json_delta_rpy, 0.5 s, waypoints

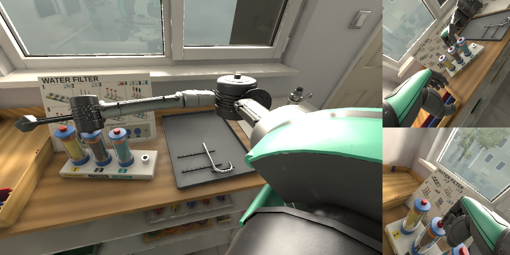R 587 -128 200, 36 -1 -93, 90 -28 35, 0, tips 21 44 80, 17 48 124, 6 43 74, -10 40 67, -22 39 60. L 495 154 262, -1 0 -100, -58 81 0, 50, tips 15 -14 124, 21 -79 125, 4 -79 125, -12 -80 122, -27 -82 109. Base. Head -45 37. Camera 92 -62 541, 52 -57 -64, -71 -70 5

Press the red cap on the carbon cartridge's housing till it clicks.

{"right": {"position": {"x": 0.0, "y": 0.1, "z": -15.6}, "rotation": {"roll": 0.0, "pitch": 0.7, "yaw": 0.0}, "thumb": {"thumb_x": -0.5, "thumb_y": 0.2, "thumb_z": -0.3}, "index": {"index_x": -0.7, "index_y": 2.6, "index_z": 0.8}, "middle": {"middle_x": 0.0, "middle_y": 0.0, "middle_z": -0.1}, "ring": {"ring_x": 0.0, "ring_y": 0.0, "ring_z": -0.1}, "little": {"little_x": 0.0, "little_y": 0.0, "little_z": -0.1}}, "left": {"position": {"x": 1.4, "y": 0.0, "z": -0.9}, "rotation": {"roll": 0.0, "pitch": 0.1, "yaw": 0.0}, "thumb": {"thumb_x": 0.1, "thumb_y": 0.2, "thumb_z": 0.0}, "index": {"index_x": 0.0, "index_y": 0.1, "index_z": 0.0}, "middle": {"middle_x": 0.0, "middle_y": -0.6, "middle_z": -0.3}, "little": {"little_x": -0.3, "little_y": -0.6, "little_z": -0.2}}, "base": {"forward": -0.1, "left": 0.1, "turn_left": 0.0}}
